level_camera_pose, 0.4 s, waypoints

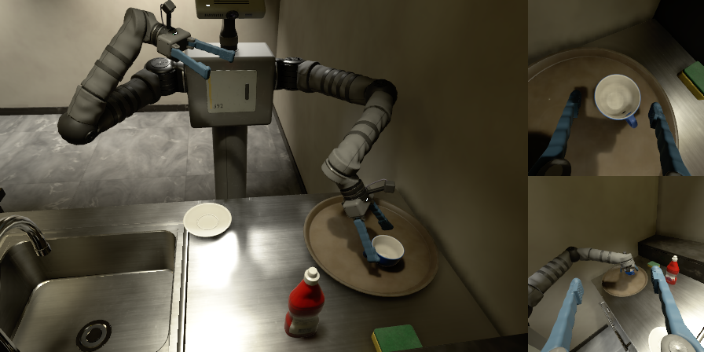R -106 314 889, 90 25 -36, -38 1 -93, 124. L 358 699 625, 54 78 -32, -52 0 -86, 124. Camera 772, 3 61 79, 100 -5 0
R474579472590525464462501407124 L590675406554578468448500414124

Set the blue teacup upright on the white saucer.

L594682403554578467448500415124
